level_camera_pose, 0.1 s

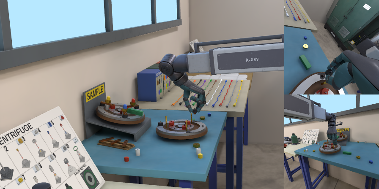R 204 423 1646, 0 100 0, 98 0 18, 14, tips 16 33 122, 24 63 123, 6 61 123, -8 28 65, -17 31 57. Base. Camera 1369, -1 21 98, 100 4 0
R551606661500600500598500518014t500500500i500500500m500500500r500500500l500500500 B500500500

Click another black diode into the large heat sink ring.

R552611662500600500599500517000t501517493i499493498m499490495r500500498l501500502
